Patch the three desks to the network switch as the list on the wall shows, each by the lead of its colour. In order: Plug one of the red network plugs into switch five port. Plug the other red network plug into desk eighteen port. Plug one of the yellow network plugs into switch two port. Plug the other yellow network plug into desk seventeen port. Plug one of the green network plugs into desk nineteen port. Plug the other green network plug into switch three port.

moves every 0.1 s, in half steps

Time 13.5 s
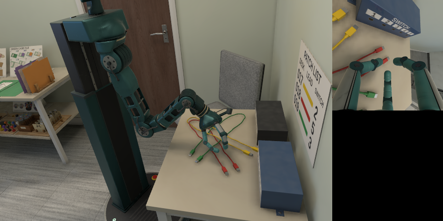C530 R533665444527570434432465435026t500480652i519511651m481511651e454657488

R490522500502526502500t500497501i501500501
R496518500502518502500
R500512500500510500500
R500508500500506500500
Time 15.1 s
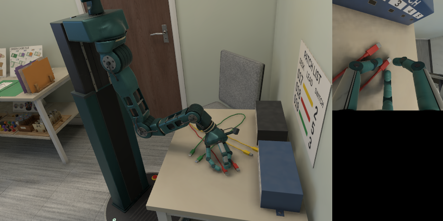C530 R533680433515571431423464447029t500477652i520511652m480512652e454657487

R500510500
hold
R500504502t500502500i499499500m502499500
Rt500504500i497498500m504498500
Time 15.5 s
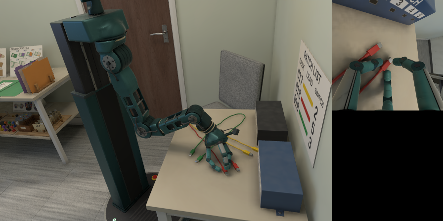C530 R533681433516571431423465447027t500479652i519511652m481511652e453657487

R498506500t500504500
Rt500505500i495497500m506497500
Ri492495500m504498500
Rt500503501i496498500m504498500
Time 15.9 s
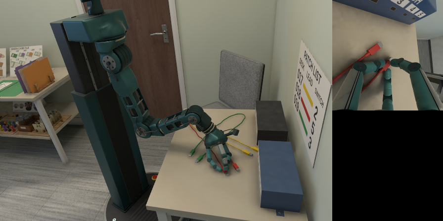C530 R533681433516571431423465447015t500485652i513507652m485508653e453657487

Rt500498501i496498500m499500500
Rt500503498i496497497m506497497
Rt500511494i485492491m517490490
Rt500519489i478487483m526485482
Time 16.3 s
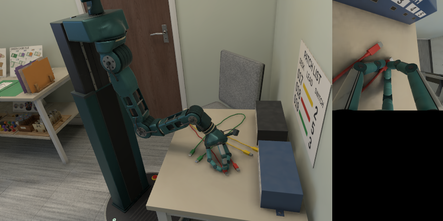C530 R533682433515571431423465447005t500486651i503502647m487507652e453657487

Rt500518490i483490487m523487484
Rt500515492i493496495m519489487
Rt500514493i497498499m518489489
hold
Rm518489488
Ri498498500m518488488
R502498500m518488488
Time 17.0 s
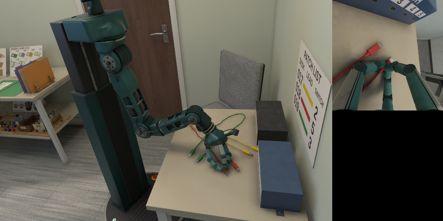C530 R533681433515571431423464447003t500486652i500500645m487507652e453657487

R504488498t500515492m518488488
R508472494i498499500m518487488
R510454488500490500500i499499500m518487488
R508444480500480500500i499499500m518487488
